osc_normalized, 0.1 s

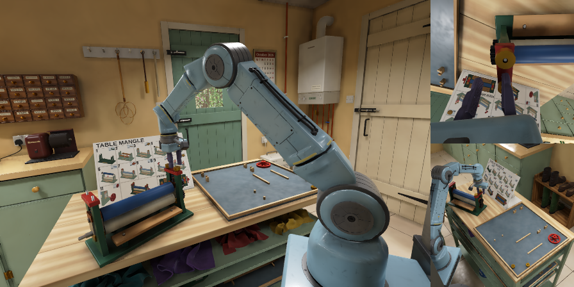R 610 -139 1057, 0 0 -100, 15 99 0, 34. Base. Camera 144 460 1291, 41 -89 -21, -91 -41 -6

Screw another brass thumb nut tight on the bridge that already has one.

[0.032, 0.016, 0.000, 0.000, 0.000, 0.000, 0.05, 0.000, 0.000, 0.000]
